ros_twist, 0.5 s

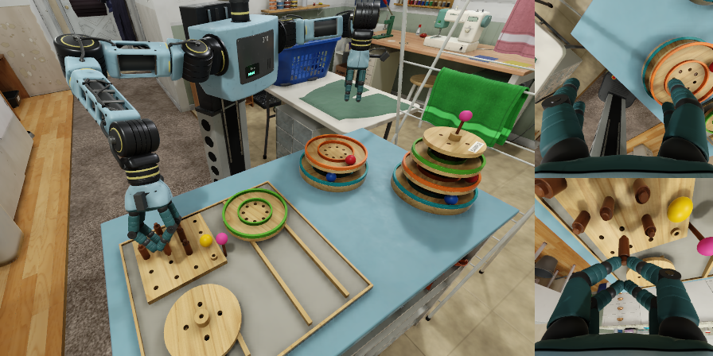R 334 -622 118, 29 -28 -91, 69 72 0, 4, tips 19 -10 130, 19 11 130, -19 6 129, -19 -6 129. L 425 135 223, 0 0 -100, 41 -91 0, 112, tips 19 66 131, 19 -66 131, -19 -66 131, -19 66 131. Base. Camera 728 -740 555, -48 61 -63, 80 60 -3

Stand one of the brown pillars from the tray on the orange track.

right_twist: {linear: {x: 0.058, y: 0.176, z: 0.126}, angular: {x: -0.01, y: 0.00, z: 0.43}}
right_gripper: {position: 0.000}
right_thumb: {thumb_x: 0.000, thumb_y: -0.007, thumb_z: 0.003}
right_index: {index_x: 0.000, index_y: 0.013, index_z: 0.007}
right_middle: {middle_x: 0.000, middle_y: 0.014, middle_z: 0.005}
right_ring: {ring_x: 0.000, ring_y: -0.014, ring_z: 0.005}
left_twist: {linear: {x: 0.000, y: 0.000, z: 0.000}, angular: {x: 0.00, y: 0.00, z: 0.00}}
left_gripper: {position: 0.112}
left_thumb: {thumb_x: 0.000, thumb_y: 0.000, thumb_z: 0.000}
left_index: {index_x: 0.000, index_y: 0.000, index_z: 0.000}
left_middle: {middle_x: 0.000, middle_y: 0.000, middle_z: 0.000}
left_ring: {ring_x: 0.000, ring_y: 0.000, ring_z: 0.000}
cmd_vel: {linear: {x: 0.000, y: 0.000}, angular: {z: 0.000}}
